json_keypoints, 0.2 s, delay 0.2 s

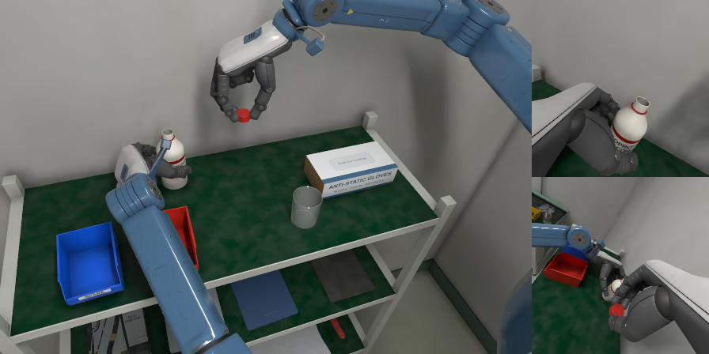R 774 -225 257, 1 0 -100, 90 44 1, 21, tips 22 43 176, 34 84 178, 8 87 178, -15 61 79, -31 59 72. L 952 -166 74, -9 -80 -59, -99 11 0, 82, tips 22 -15 177, 30 -118 178, 6 -120 178, -18 -120 173, -39 -123 155. Camera 445 409 763, 27 -66 -70, -90 -43 5
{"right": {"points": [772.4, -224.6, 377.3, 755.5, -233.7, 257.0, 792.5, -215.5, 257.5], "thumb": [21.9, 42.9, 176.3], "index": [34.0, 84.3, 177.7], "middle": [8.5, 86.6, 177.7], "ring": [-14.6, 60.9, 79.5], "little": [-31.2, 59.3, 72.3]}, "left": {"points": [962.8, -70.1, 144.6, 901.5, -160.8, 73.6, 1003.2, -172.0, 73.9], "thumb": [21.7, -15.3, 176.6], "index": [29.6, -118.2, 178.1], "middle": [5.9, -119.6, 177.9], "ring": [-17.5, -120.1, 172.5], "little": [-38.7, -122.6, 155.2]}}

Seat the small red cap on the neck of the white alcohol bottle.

{"right": {"points": [772.4, -224.4, 377.3, 762.1, -230.3, 257.1, 786.0, -218.5, 257.5], "thumb": [24.6, 71.5, 167.2], "index": [31.7, 71.5, 173.5], "middle": [8.0, 72.9, 171.8], "ring": [-15.0, 61.4, 79.1], "little": [-30.5, 59.2, 72.3]}, "left": {"points": [962.0, -73.9, 141.7, 900.7, -164.7, 70.7, 1003.2, -175.7, 71.0], "thumb": [21.2, -13.6, 176.6], "index": [29.6, -118.1, 178.1], "middle": [5.9, -119.4, 177.9], "ring": [-17.6, -119.9, 172.5], "little": [-38.8, -123.1, 155.1]}}
